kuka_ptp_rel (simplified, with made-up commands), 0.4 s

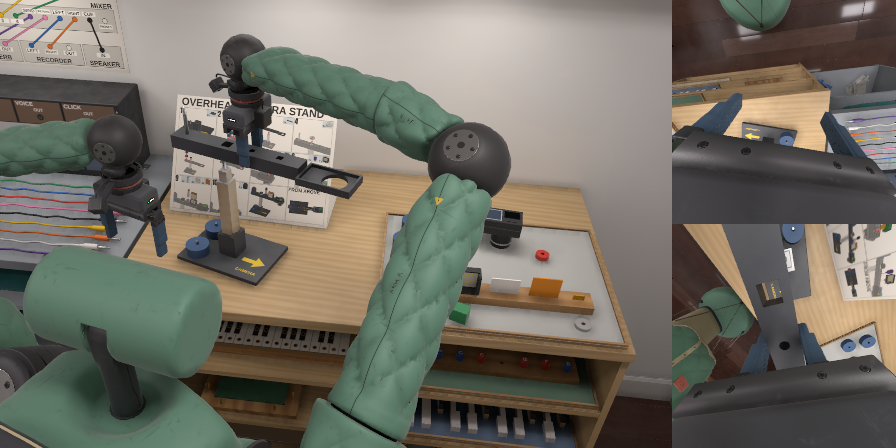R joints 127 7 -98 87 -54 89 -15, 657 213 307, 0 0 -100, 100 3 0, 40. L joints 139 72 -100 141 129 -101 72, 393 301 237, 0 0 -100, 0 100 0, 110. Torso joints 472. Base. Camera -276 -446 966, 72 36 -59, 45 -89 2

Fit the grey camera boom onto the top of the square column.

R: PTP_REL {A1 -0.44, A2 -1.77, A3 0.15, A4 0.22, A5 -0.29, A6 -1.01, A7 1.87}
R: GRIP(29.5)
L: PTP_REL {A1 0.01, A2 -0.18, A3 0.01, A4 -0.01, A5 0.05, A6 0.06, A7 0.12}
